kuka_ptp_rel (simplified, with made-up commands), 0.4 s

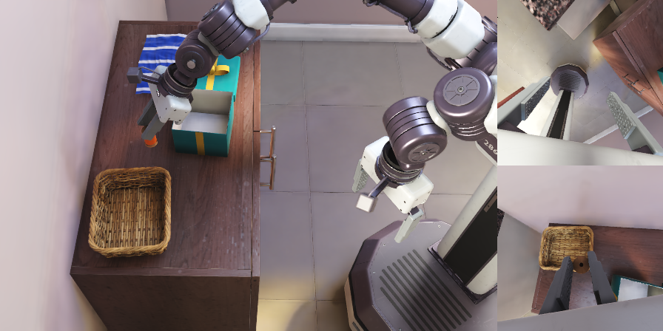R joints -48 141 21 76 -33 13 -36, 693 -474 1035, 56 -13 -82, -23 -97 0, 27. L joints 154 -7 -134 95 -27 58 -159, 444 -43 1130, 0 0 -100, 0 -100 0, 104. Torso joints 674. Camera 883 216 1975, -30 -45 -84, -84 54 1

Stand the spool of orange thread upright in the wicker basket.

R: PTP_REL {A1 -6.95, A2 4.41, A3 7.20, A4 -15.38, A5 -2.03, A6 9.51, A7 -9.36}
R: GRIP(23.2)
L: PTP_REL {A1 0.16, A2 -0.01, A3 0.15, A4 0.08, A5 -0.03, A6 0.04, A7 0.12}
